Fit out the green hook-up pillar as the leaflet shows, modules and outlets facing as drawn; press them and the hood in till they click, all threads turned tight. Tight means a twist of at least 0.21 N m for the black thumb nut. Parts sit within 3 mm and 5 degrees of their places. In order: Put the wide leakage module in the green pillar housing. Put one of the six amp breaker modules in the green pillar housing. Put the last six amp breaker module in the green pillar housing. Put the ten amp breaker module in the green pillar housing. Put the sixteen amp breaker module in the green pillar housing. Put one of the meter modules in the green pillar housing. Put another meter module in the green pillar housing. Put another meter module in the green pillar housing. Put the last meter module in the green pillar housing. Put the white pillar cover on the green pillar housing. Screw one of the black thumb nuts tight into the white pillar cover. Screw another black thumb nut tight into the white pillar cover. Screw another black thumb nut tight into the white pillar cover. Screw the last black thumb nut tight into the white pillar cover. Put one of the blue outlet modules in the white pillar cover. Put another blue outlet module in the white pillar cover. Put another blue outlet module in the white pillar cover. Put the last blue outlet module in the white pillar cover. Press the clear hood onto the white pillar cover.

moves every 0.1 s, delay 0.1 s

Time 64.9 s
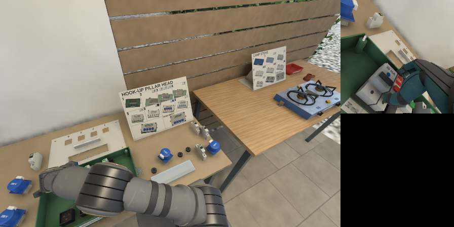C545 R393668320502600500457501590039t513509604i518560605m503561605e470580279

hold
hold
R501497501
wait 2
R501498501t501512499i499493499m500496499
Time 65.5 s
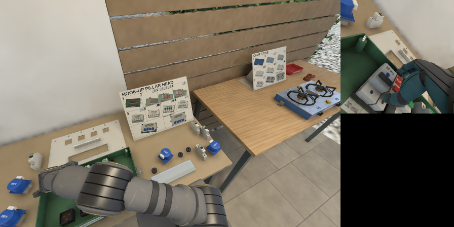C545 R394668320502600500457501590042t513507605i518561606m503562605e471579278

R501499501t500501500i500499500m500499500
Rt500499500i500501500m500501500
Rt500499500i500502500m500502500
R501496500t500499500i500502500m500503500
R501491500t500498500i500503500m500503500
R501481500t500493500i500511500m500511500
R501475500t500494500i500511500
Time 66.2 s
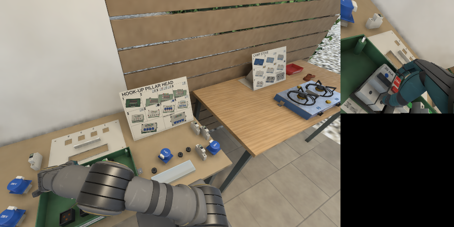C545 R394666320502600500457501590047t513505605i518564606m503565605e471579279

R501478501t500498500m500508500
R501486501t500502500
hold
Rt500502500m500501500
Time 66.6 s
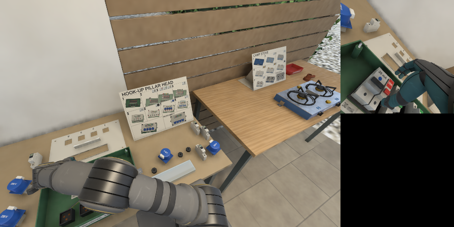C545 R394660320502600500457501590059t513502605i518574606m503574605e473576279

hold
hold
R502490502500501501500t500497500i500504500m500504500
R507482505500503502500
R521481517499511505500m500503500
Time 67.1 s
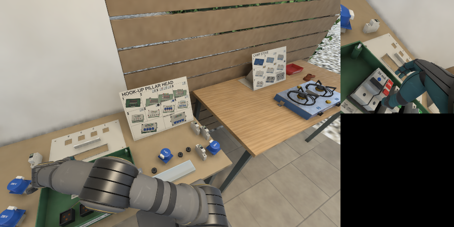C545 R394658321501600500458501591063t513501605i518577606m503577605e474574279

R537488529499519509500t500499500
R549495539499526512500
R555498544499529514500
R557499545501531514500
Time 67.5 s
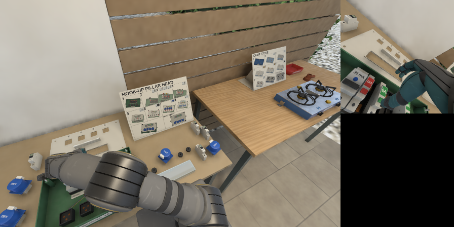C545 R404655329492600499477499597065t513500605i518578606m503578605e479569278

R558500545502531514500
R558500544503531514500
R558500544505531514500
R558500545506531513500
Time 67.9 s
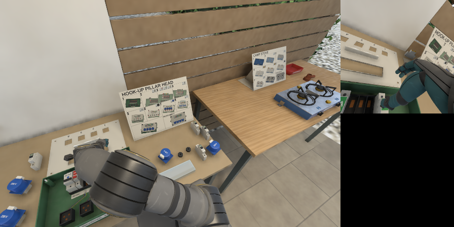C545 R421655344477597506511496599065t513500605i518578606m503578605e483565277

R557500544507532513500e496504493
R557500544508532512500
R557500544510532511500
R556500544511531510500
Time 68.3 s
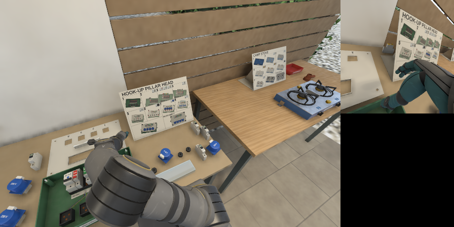C545 R439655358468592523545493589065t513500605i518578606m503578605e483566274

R555500543512531509500
R555500544513531508500
R555501544513531507500
R554502543514531506500e473535512
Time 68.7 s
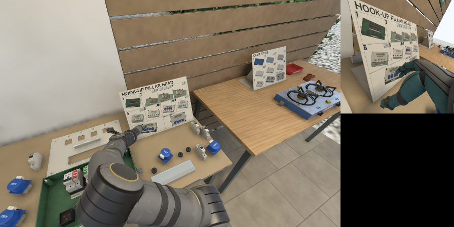C545 R459655375472583548576489564065t513500605i518578606m503578605e474574274

R552503541513530505500e472540514
R542505533511524504500e475540512
R530506524508518503500e481534509
R517505514505510501500
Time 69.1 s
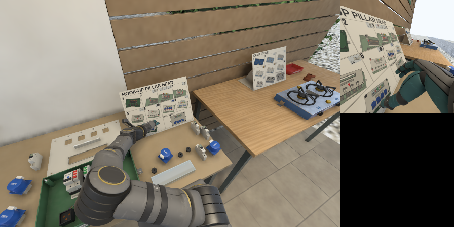C545 R472656386483576563590487541065t513500605i518578606m503578605e468583277

hold
hold
hold
hold
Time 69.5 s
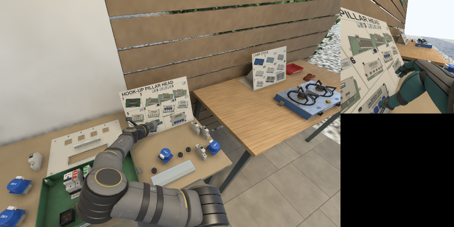C545 R475657388487574566593486534065t513500605i518578606m503578605e465589279

hold
B501503500
B503513500
B507527500
B511540500
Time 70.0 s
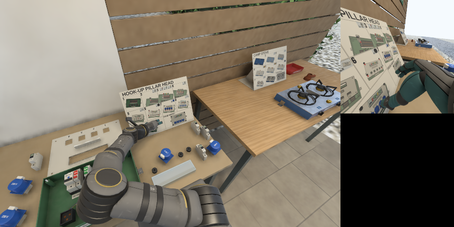C546 R474657388486574566593486535065t513500605i518578606m503578605e464589278

B513550500
B515557500
B515559500
B515558500
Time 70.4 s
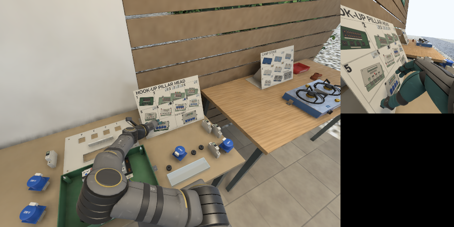C545 R475657388486574566593486535065t513500605i518578606m503578605e465589279

B513552500
B511543500
B508530500
B504516500
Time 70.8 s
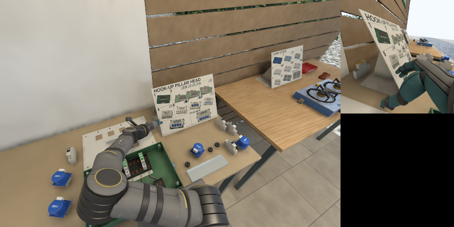C545 R475657388487574566593486534065t513500605i518578606m503578605e466589279

hold
hold
hold
hold
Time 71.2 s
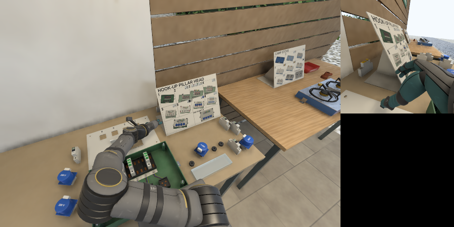C545 R475657388487574566593486534065t513500605i518578606m503578605e465589279

R494495517500493500500
R489491534500486500500
R482491550500480500500
R478493557500478500500
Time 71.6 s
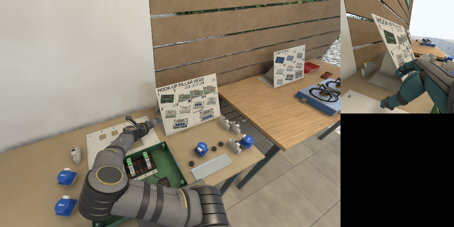C545 R473656392483574565591486540065t513500605i518578606m503578605e465589281

R476496560500480500500
R475497562500483500500
R477498563500488501500
R480498564
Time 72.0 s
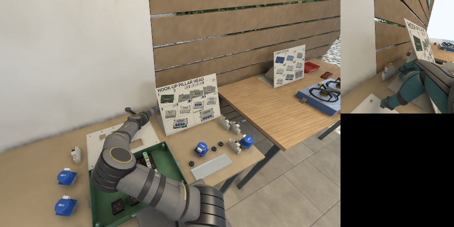C545 R465654410470574560580486558065t513500605i518578606m503578605e467590295

R493498563501501501500
R508499560501509501500
R528501550501516501500
R543504539500520501500
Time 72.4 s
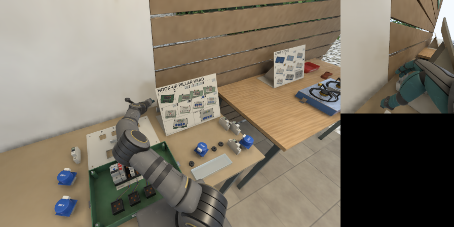C545 R461654429468574560579486560065t513500605i518578606m503578605e474596313

R549511528500521500500
R547516521500520500500
R533515513500515500500
R519509507
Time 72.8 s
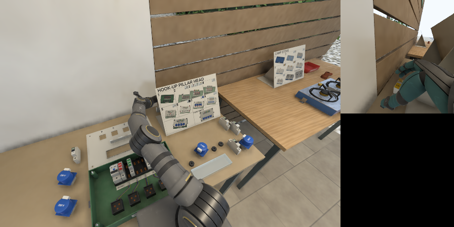C545 R475657441482574565590486541065t513500605i518578606m503578605e481606325

hold
hold
hold
hold
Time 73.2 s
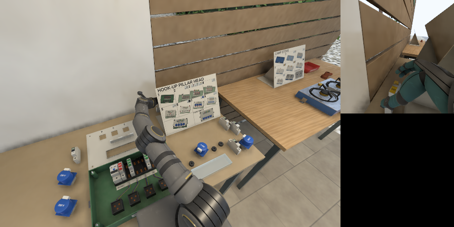C545 R479659442487574566593486534065t513500605i518578606m503578605e484610328

hold
hold
hold
R500500499
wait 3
R504503500t500502500i500498500m500498500
R508508500t500505500i500497500
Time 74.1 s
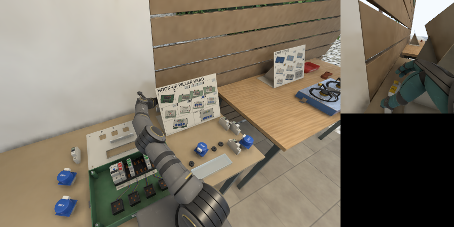C545 R479659442487574566593486534065t513500605i518578606m503578605e484610328

R513519504t500502500i500499500
R517527509t500506500i500497500m500498500
R517529511t500499500i499500500m500499500
R514524510500499501500
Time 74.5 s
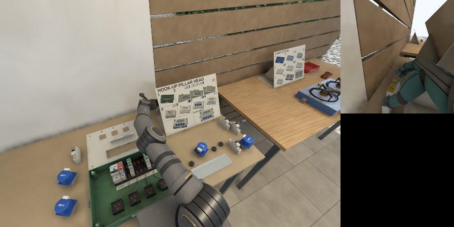C545 R483664443487574566593486534060t513504605i518576606m503576605e485612329

R509516506i500501500
hold
hold
hold
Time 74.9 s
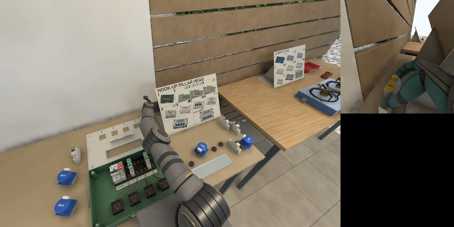C545 R486670446486574566593487535061t513503605i518576606m503576605e488617331

hold
Rt500504500i500496500m500495500
R500500500501501499500
Rt500504500i500496500m500495500
Rt500504500i500496500m500495500
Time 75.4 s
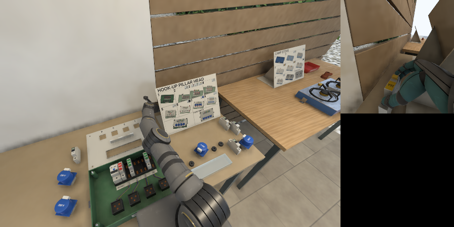C545 R486670446486574566593487535056t513505605i518573606m503572605e488617331

Rt499504500i500496500m500495500
Rt499504500i500496500m500495500
Rt499504500i500495500m500495500
Rt500504500i500495500m500495500
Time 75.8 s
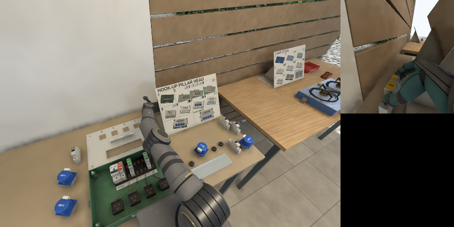C545 R486670446487573567593486534046t513509605i518568606m503566605e488618331

Rt500499500i500495500m500495500
Rt500501500i500499500m500499500
Rt500509499i500495499m500497499
Rt501519497i500491498m500496498
Rt501524496i500487498m500493498
Ri500487498
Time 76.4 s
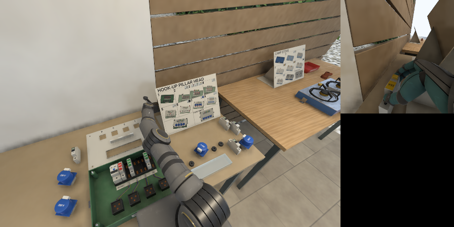C545 R486670446487573567593486534041t513511604i518564605m503563605e488618331

Rt501523495i499485497m500491498
hold
R500498500
R497492497
R492484494
R489477491
R487473490
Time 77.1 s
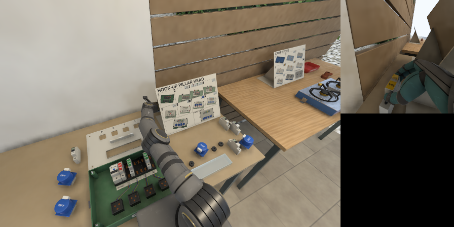C546 R485669445487573567593486534040t513511604i517564605m503563605e487616331

R487472490
R487473490
R487473490
R486473489e494477491
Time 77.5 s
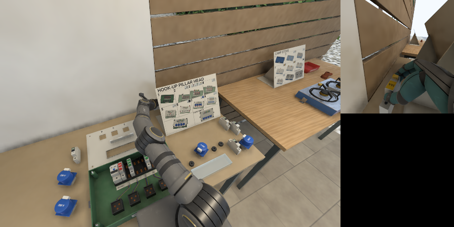C545 R480659441487573567593486534040t513511604i517564605m503563605e482608326

R487473489e494479492
R486473489
R486473490
R487475490
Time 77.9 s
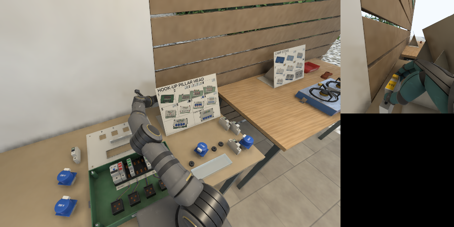C545 R476652439487573567593485534040t513511604i517564605m503563605e481603324

R491481493
hold
hold
hold
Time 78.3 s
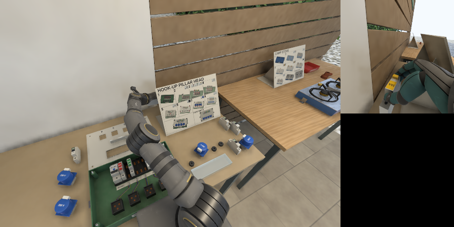C545 R473646436487573567593485534040t513511604i517564605m503563605e480599322

hold
R489499495
R478499489
R468500485
